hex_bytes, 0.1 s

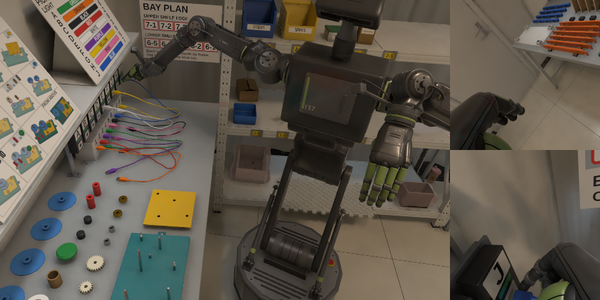R -421 756 1535, -77 63 2, 4 2 100, 4, tips 14 35 124, 15 63 126, 6 45 62, -10 43 56, -22 41 51. L 354 516 598, 0 100 0, 44 0 90, 96, tips 15 12 123, 21 -106 124, 4 -106 125, -13 -107 122, -28 -104 102. Base. Camera 889, 3 60 80, 100 -6 0

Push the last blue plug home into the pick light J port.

7B980B7C177882B7E4EC08008008008008008008008008008008008008008008007FB800801800800800000800800800800800800800800800800800800800800800800800800
